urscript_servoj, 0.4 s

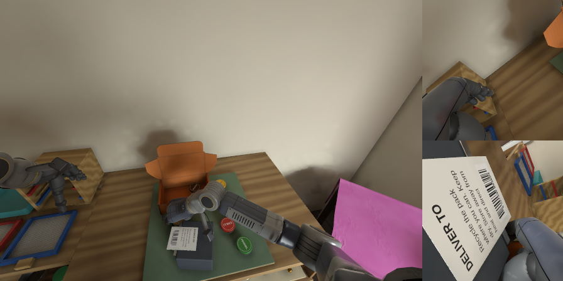R joints 27 46 -77 87 55 -55 -51, 499 35 28, 39 2 -92, -3 100 1, 51, tips 15 14 125, 23 81 125, 6 79 125, -10 40 65, -21 39 58. L joints 58 63 -48 101 51 -97 16, 516 328 239, 0 0 -100, -100 0 0, 96, tips 15 12 123, 21 -106 124, 4 -106 125, -13 -107 122, -28 -104 102. Torso joints 615. Base. Camera 120 -16 645, 81 -16 -56, -19 -98 0
servoj([0.4683, 0.7958, -1.3380, 1.5151, 0.9630, -0.9636, -0.8849]) # right
rq_move(119) # right
set_thumb([0.015, 0.014, 0.125]) # right
set_index([0.023, 0.081, 0.125]) # right
set_middle([0.006, 0.079, 0.125]) # right
set_ring([-0.010, 0.040, 0.065]) # right
set_little([-0.021, 0.039, 0.058]) # right
servoj([1.0109, 1.1073, -0.8360, 1.7562, 0.8823, -1.6943, 0.2844]) # left
rq_move(0) # left
set_thumb([0.015, 0.012, 0.123]) # left
set_index([0.021, -0.106, 0.124]) # left
set_middle([0.004, -0.106, 0.125]) # left
set_ring([-0.013, -0.107, 0.122]) # left
set_little([-0.028, -0.104, 0.102]) # left
set_torso([0.615])
set_base([0.000, 0.000, 0.0000])

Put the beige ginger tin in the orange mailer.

servoj([0.4555, 0.8735, -1.3109, 1.5742, 0.9884, -1.0359, -0.8111]) # right
rq_move(166) # right
set_thumb([0.016, 0.028, 0.122]) # right
set_index([0.023, 0.073, 0.124]) # right
set_middle([0.006, 0.068, 0.123]) # right
set_ring([-0.010, 0.040, 0.061]) # right
set_little([-0.020, 0.041, 0.054]) # right
servoj([1.0116, 1.1072, -0.8356, 1.7575, 0.8828, -1.6949, 0.2844]) # left
